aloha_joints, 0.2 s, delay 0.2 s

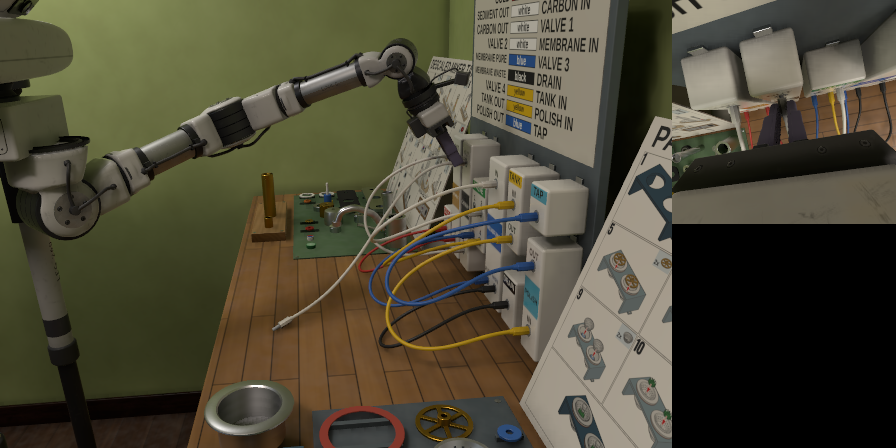R joints -44 104 77 62 -87 -80 -19, 954 135 270, 49 0 -87, 0 -100 0, 11. Torso joints 636. Base. Camera 659 -950 505, 5 95 -31, 100 -6 -4
[-0.776, 1.811, 1.347, 1.079, -1.514, -1.393, -0.337, 0.10, 0.636, 0.000, 0.000, 0.000]

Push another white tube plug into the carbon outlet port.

[-0.749, 1.805, 1.352, 1.034, -1.499, -1.372, -0.320, 0.00, 0.636, 0.000, 0.000, 0.000]
